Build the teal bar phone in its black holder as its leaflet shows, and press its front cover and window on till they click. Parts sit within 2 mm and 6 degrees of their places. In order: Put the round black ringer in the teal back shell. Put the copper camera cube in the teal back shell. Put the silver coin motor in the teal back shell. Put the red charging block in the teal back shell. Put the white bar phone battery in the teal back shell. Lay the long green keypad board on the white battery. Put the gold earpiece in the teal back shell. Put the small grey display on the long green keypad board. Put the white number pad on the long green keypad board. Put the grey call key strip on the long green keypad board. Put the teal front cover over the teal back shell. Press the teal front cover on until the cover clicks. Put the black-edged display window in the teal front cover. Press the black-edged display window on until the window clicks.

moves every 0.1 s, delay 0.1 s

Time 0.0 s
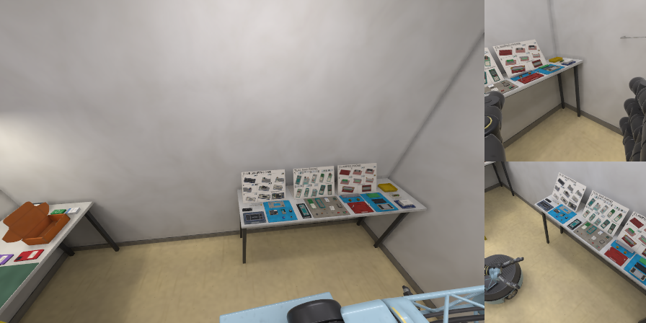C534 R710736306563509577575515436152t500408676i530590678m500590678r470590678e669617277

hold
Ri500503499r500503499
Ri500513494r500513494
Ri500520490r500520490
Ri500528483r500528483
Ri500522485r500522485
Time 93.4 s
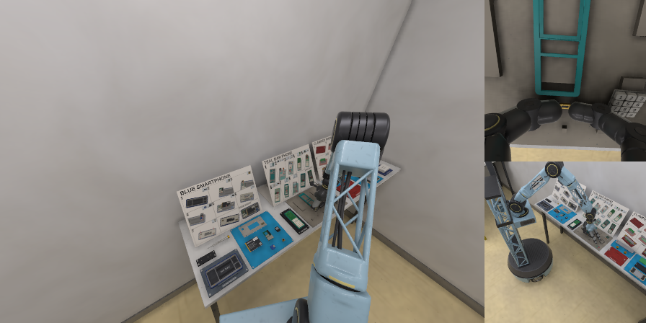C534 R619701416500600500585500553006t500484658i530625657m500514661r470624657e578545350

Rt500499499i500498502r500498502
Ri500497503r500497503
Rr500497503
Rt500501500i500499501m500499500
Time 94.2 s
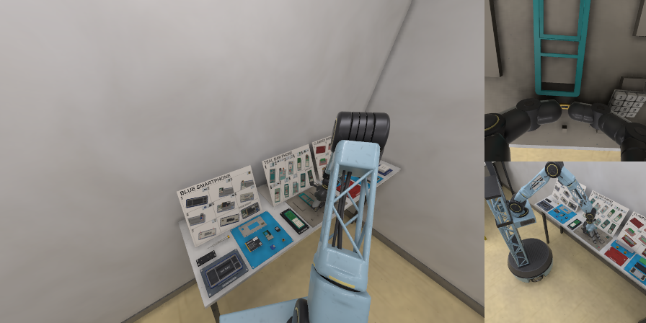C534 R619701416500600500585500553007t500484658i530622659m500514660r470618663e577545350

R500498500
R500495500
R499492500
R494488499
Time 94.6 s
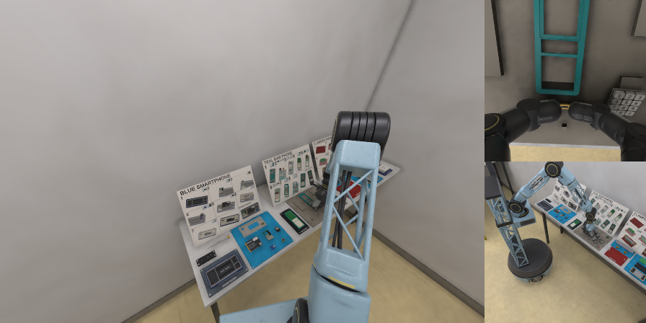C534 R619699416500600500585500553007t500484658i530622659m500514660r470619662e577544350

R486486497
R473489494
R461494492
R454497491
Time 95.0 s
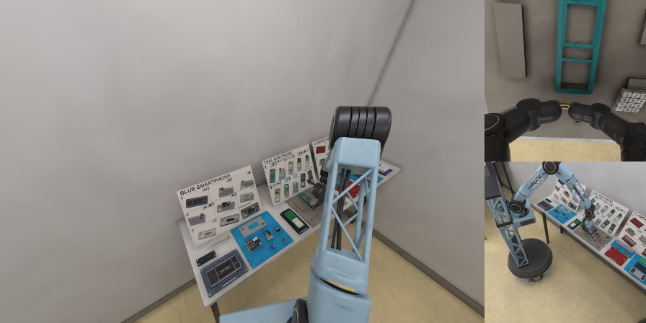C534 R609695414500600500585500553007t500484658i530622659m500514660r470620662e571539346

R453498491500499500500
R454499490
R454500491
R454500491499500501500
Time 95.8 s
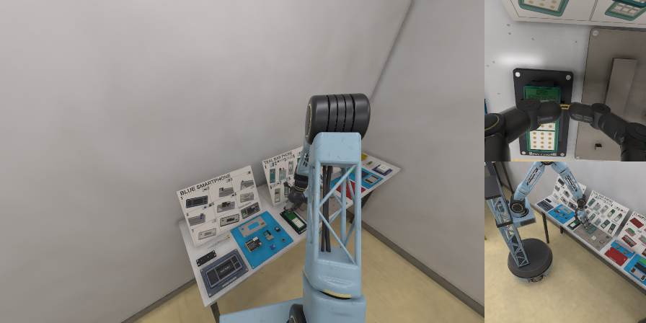C534 R573695407500600500584500554007t500484658i530622659m500514660r470620662e552532342

R484500497
R493502498
R498504499
R500505500
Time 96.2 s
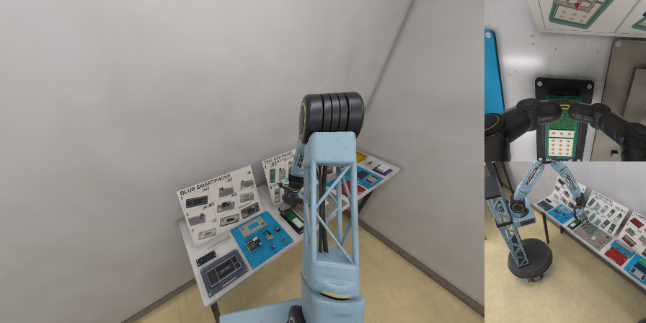C534 R569696406500600500584500554007t500484658i530622659m500514660r470620662e550532342

R500504500
hold
R500502500
hold
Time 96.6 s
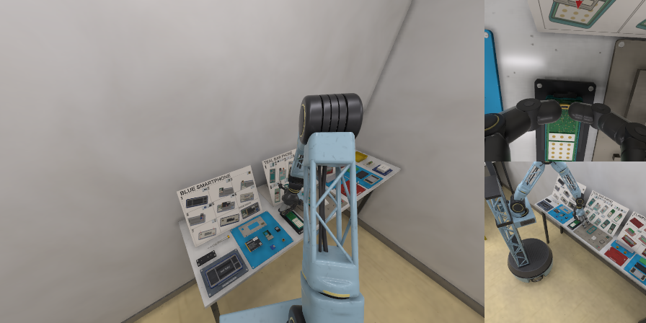C534 R569697406500600500584500554007t500484658i530622659m500514660r470620662e550533342

hold
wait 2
R500501500
R500502500
R500503500
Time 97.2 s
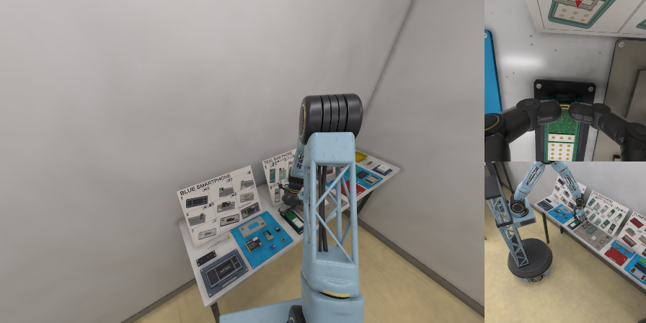C534 R569698406500600500584500554007t500484658i530622659m500514660r470620662e550533343

R500503500
hold
hold
R500499499500499500500
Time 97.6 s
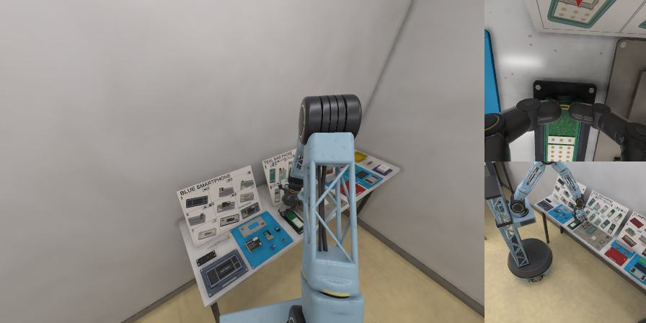C534 R569698406500600500584500554007t500484658i530622659m500514660r470620662e550534343

R500498499500498500500
R500499500
R500501500
R500502500
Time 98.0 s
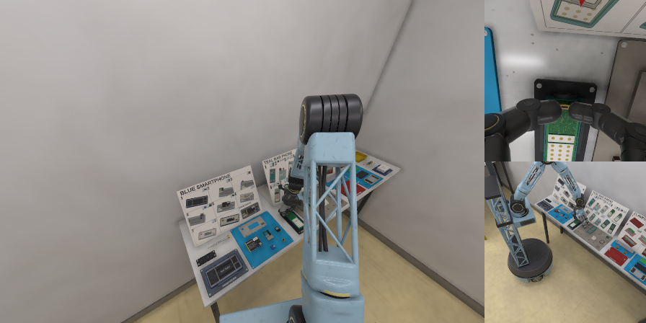C534 R569698406500600500583500555007t500484658i530622659m500514660r470620662e550533343

hold
hold
Rr500501499
Rm500499500r500501500
Rt500499500m500501500
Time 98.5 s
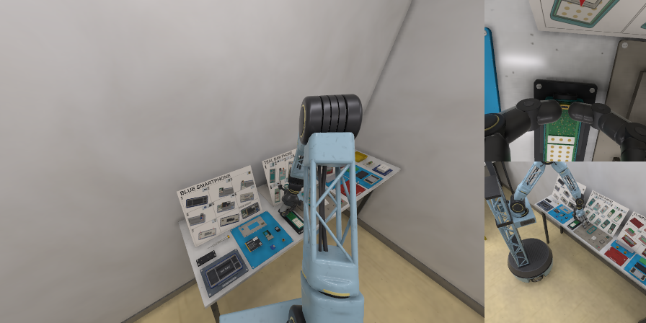C534 R569698406500600500583500555007t500484658i530622659m500514660r470619662e550533343

Rr500501499
Rt500498500m500502500r500501500
Rt500497500m500502500r500498502
Rt500496500m500504500r500500501
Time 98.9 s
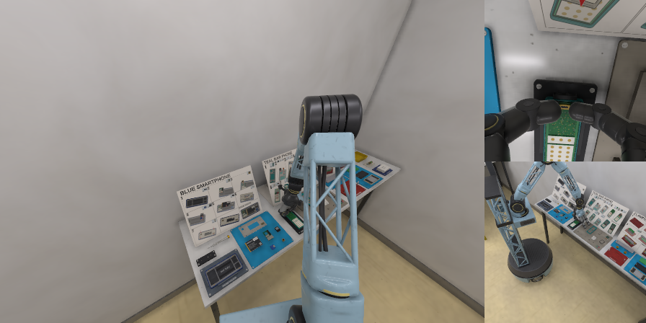C534 R569698406500600500583500555009t500482658i530622659m500515660r470620661e550533343

Rt500496500m500503500
hold
Rt500497500
hold
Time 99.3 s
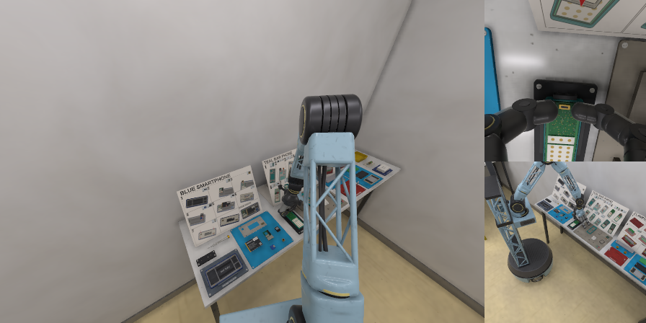C534 R569698406500600500583500555015t500479658i530622659m500517660r470618663e550533343

Rt500500501
Rt500502500
hold
Rt500502500
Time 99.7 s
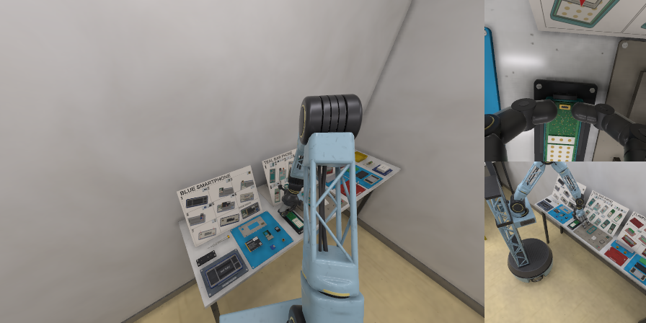C534 R569698406500600500583500555015t500479658i530622659m500518660r470618663e550533343

hold
R500498500
R500495500
R502493502t500496500m500504500r500503497
R508492506t500492500i500501499m500507500r500505496
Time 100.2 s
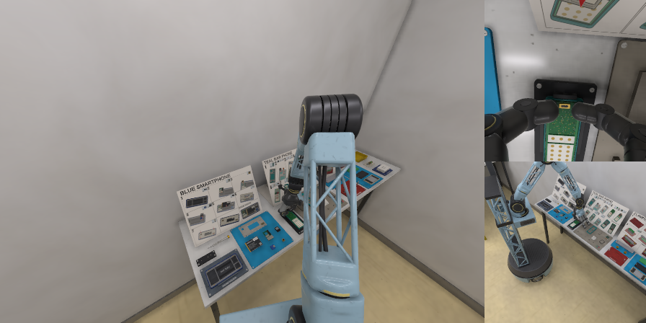C534 R569697406500600500583500555014t500480658i530622659m500518660r470618663e550533342

R518494514t500491500i500502498m500509500
R531495523t500493500
R539497530500501499500i500503497r500505496
R542497532
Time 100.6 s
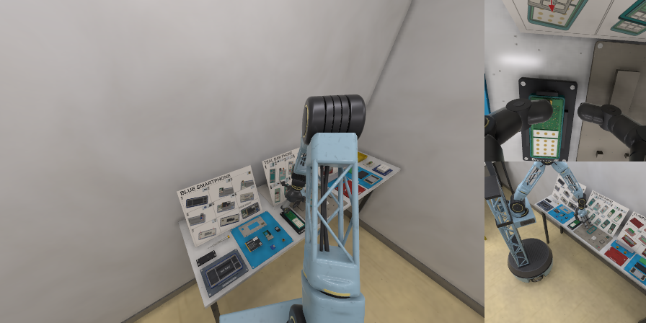C534 R578695413500600500583500555031t500472658i530622660m500526660r470621660e555536345

R541497532501501499500r500503497
R542497532i500504496
R541499532
R541499532501501499500
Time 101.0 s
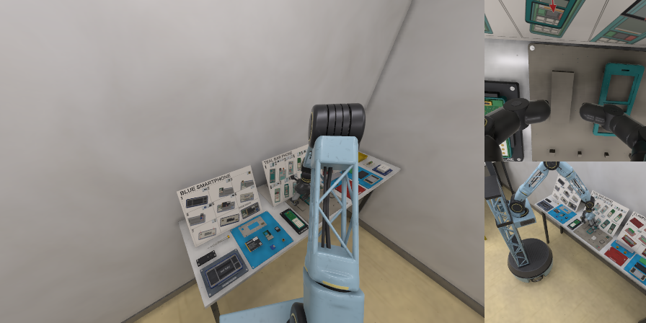C534 R595694426501600500584499554033t500470658i530622660m500527660r470624657e563543352

R541500531
R541500531i500503497
R542501531501501499500
R541501532
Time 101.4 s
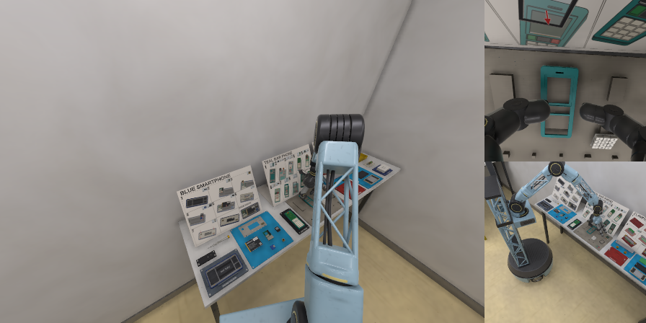C534 R611694439501600500585499553034t500470658i530622660m500527660r470625657e571553359

R541501532e525528514
R541502532502501499500
R540503530i500503497
R535503527
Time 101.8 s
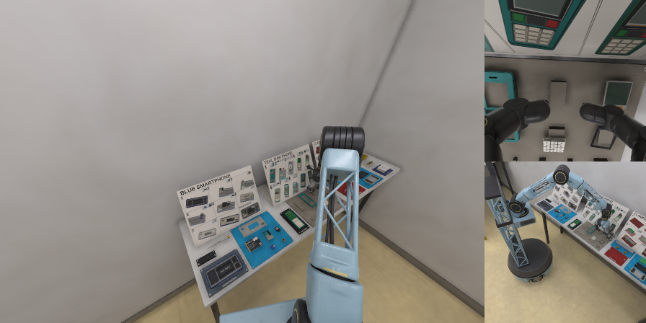C534 R628695452502600501585498552034t500470658i530621660m500527660r470625657e581565366

R527503521501500499500
R519502514i500503497
R510502508
R504503503
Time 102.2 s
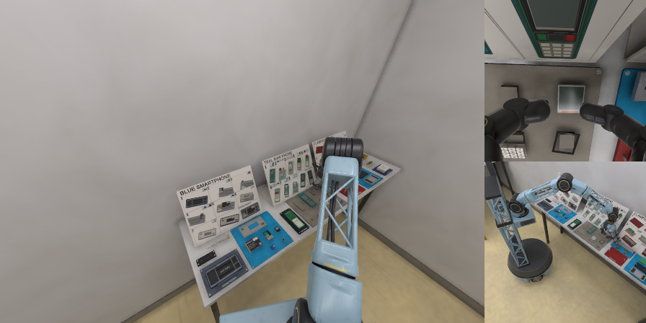C534 R638696460502600501585497552034t500470658i530620662m500527660r470625657e586574369

R501504500i500503497
R499504500
Ri500503497
Ri500507494
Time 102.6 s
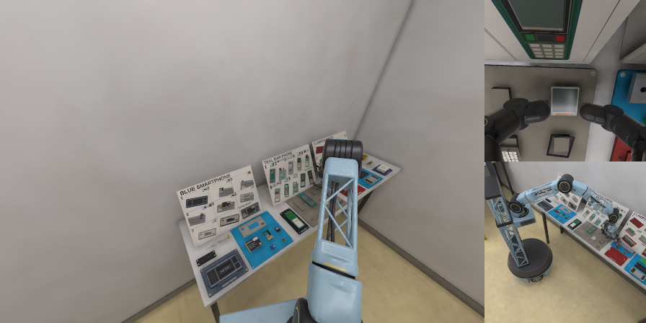C534 R639697461503600502585497552034t500470658i530618663m500527660r470625657e586575370

hold
Ri500508493
Ri500503497
R500501500
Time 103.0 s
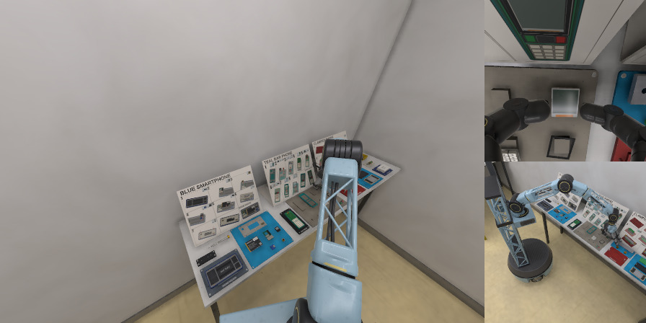C534 R639697461503600502585497552034t500470658i530625657m500527660r470625657e586575369

R500504499
R500505499
R500505499
R500503500
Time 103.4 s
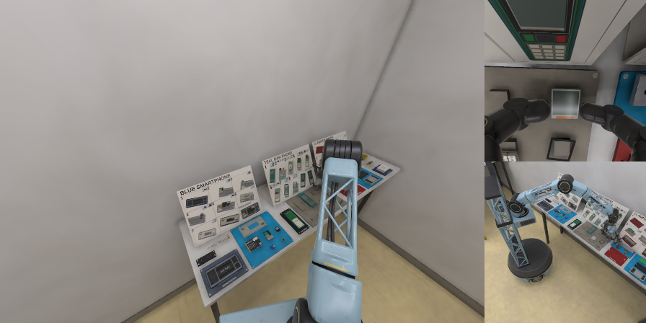C534 R639699460503600502585497552034t500470658i530625657m500527660r470625657e586575370

hold
hold
Rt500502500m500498500
R500500500t500505500m500495500
hold
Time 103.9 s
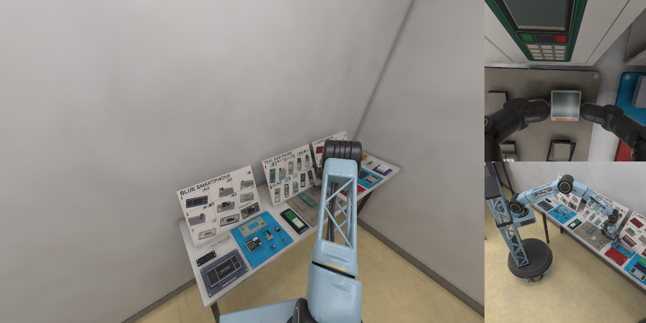C534 R639700460503600502585497552032t500471658i530625657m500526660r470625657e586576370

Rt500504500m500495500
Rt500499500i500499501m500499500r500499501
Ri500498502m500499499r500498502
Ri500497503r500497503
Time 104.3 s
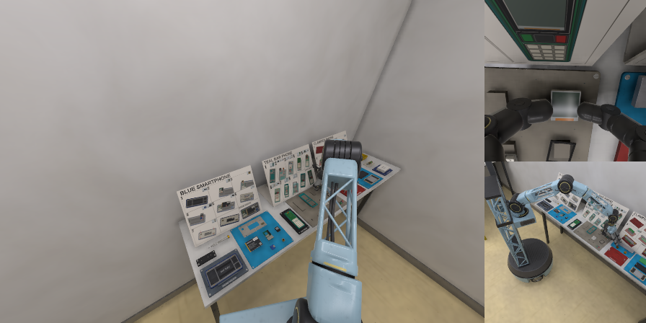C534 R639700460503600502585497552028t500473658i530624658m500524661r470624657e586576370

Rt500501499m500498499r500497503
Rr500498501
hold
Rt500501500r500501499
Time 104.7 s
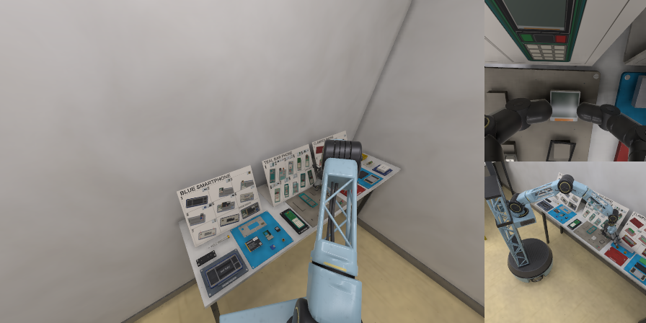C534 R639700461503600502585496552028t500473658i530622659m500524660r470619662e586576370

Rr500503497
hold
hold
hold
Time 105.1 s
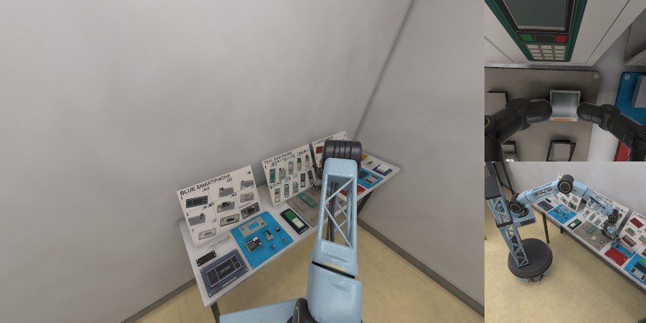C534 R639700460503600502585496552028t500472658i530622659m500524660r470617663e586576370

R500499500
R500497500
R500495500
R499493499
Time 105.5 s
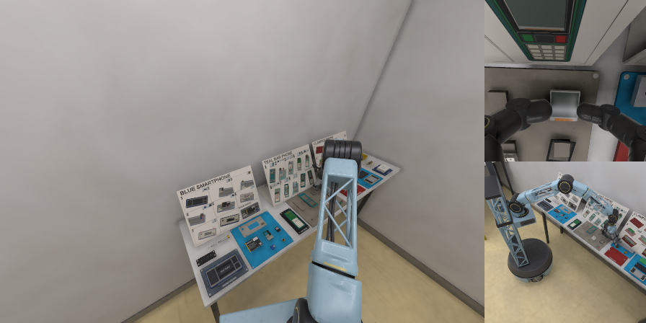C534 R639699461503600502585496552028t500472658i530622660m500524660r470617664e586575370

R495491495
R488489489
R477490479
R466494471
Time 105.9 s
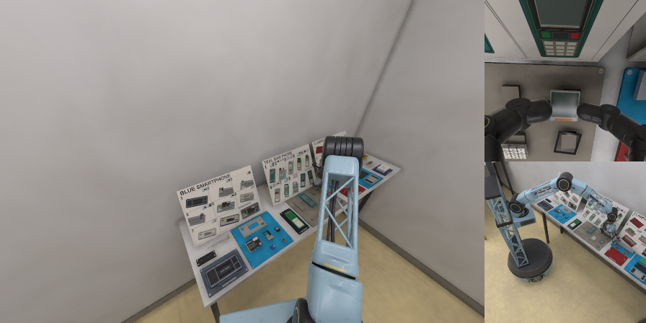C534 R634695456503600502585496552028t500472658i530622660m500524660r470617664e583568367

R461496466
R460497465
R461497464
R460498464
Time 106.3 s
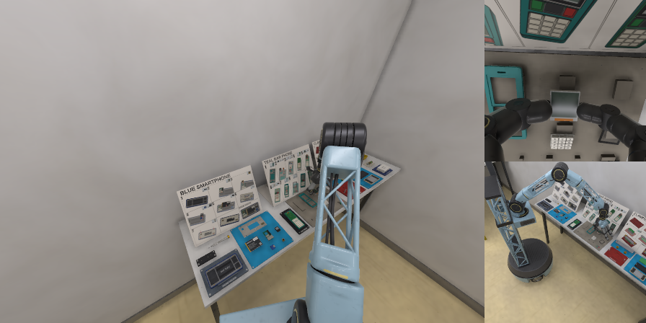C534 R618694442503600503585496552028t500472658i530622660m500524660r470617664e573553359

R460498465
R460499465
R461500465
R461500465
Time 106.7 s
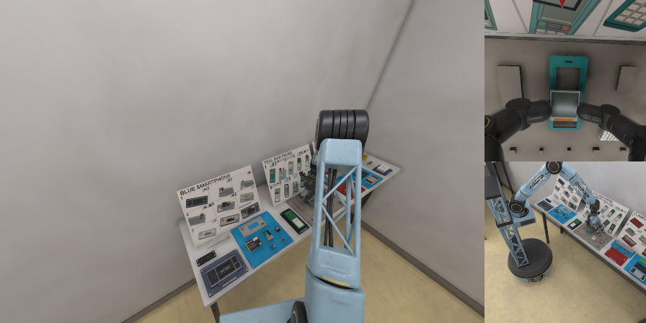C534 R602693427503600503585496552028t500472658i530622660m500524660r470617664e564542351

R461501465
R461501465
R461502465
R462502466
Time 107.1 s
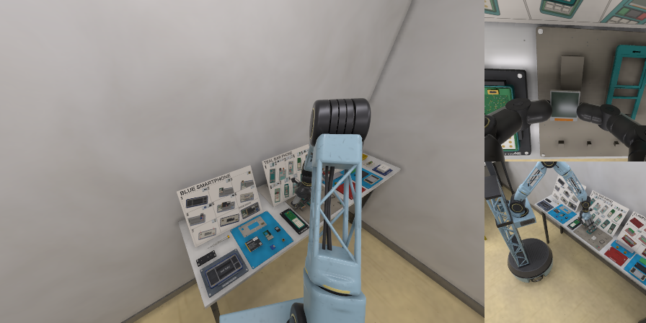C534 R586694413503600503585496552028t500472658i530622660m500524660r470617664e556534344

R464503468
R469503473
R478502481
R487502488499500501500
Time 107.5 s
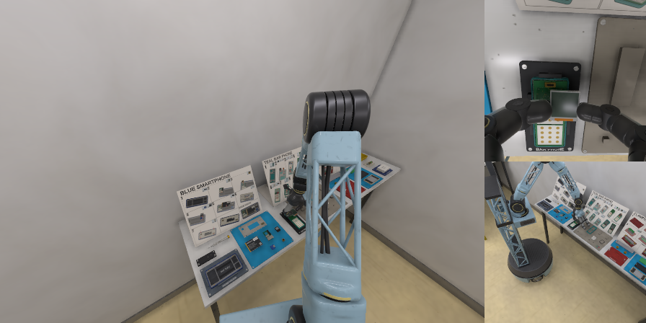C534 R575695403503600502585496552028t500472658i530622660m500524660r470617664e551530339

R494503494
R498504498
R500504500
R500504500
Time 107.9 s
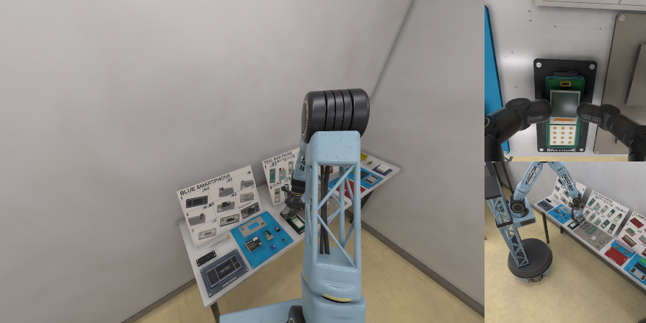C534 R572696400503600502585497552028t500472658i530622660m500524660r470617664e550530339

R500503500
R500502500
hold
hold
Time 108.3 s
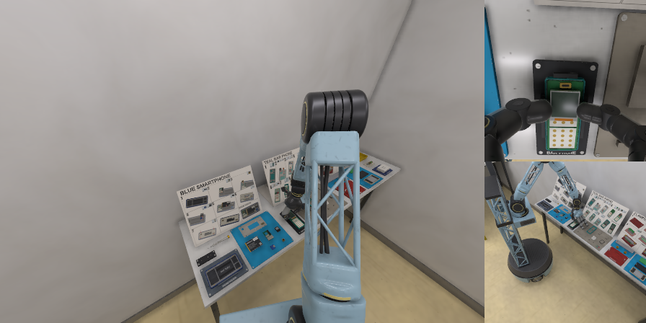C534 R572697400503600502585497552028t500472658i530622660m500524660r470617664e550531339

hold
R500501500
R500501500500500501500
R500502500
R500503500
hold
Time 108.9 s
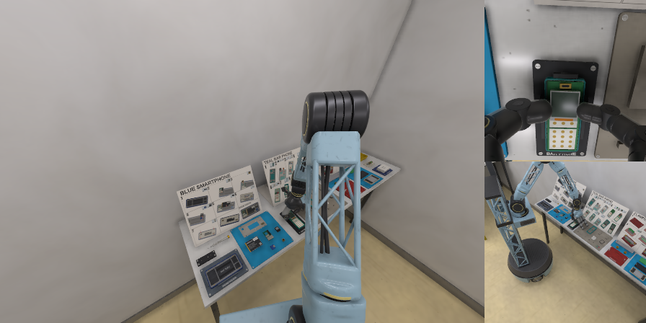C534 R572698400502600502585498552028t500472658i530622660m500524660r470617664e551531340

hold
hold
Rm500499500r500503498
Rt500500499m500501500r500501500
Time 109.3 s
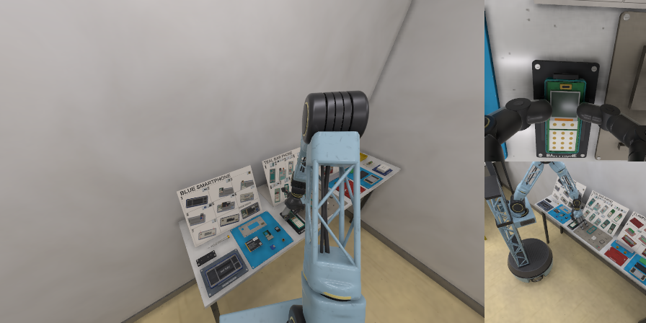C534 R572698400502600502585498552028t500472658i530622660m500524660r470617664e551531340

Rt500499500
Rm500501500r500499501
Rt500497500i500501499m500503500r500502498
Rt500498500i500502498r500505496
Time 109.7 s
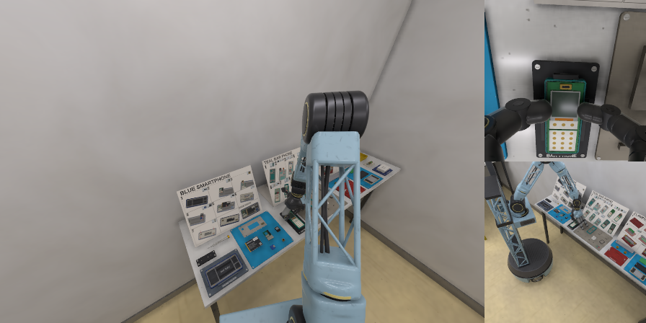C534 R572698400502600502585498552029t500472658i530622660m500525660r470617664e551531340

Rr500506495
Ri500503497r500505495
Ri500504496r500503497
Ri500505496r500502498
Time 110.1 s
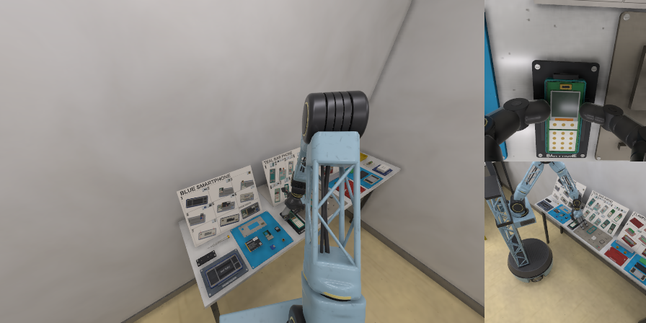C534 R572698400502600502585498552033t500470658i530621660m500527660r470622660e551531340

hold
Rr500503497
Ri500501499r500505496
R500498500
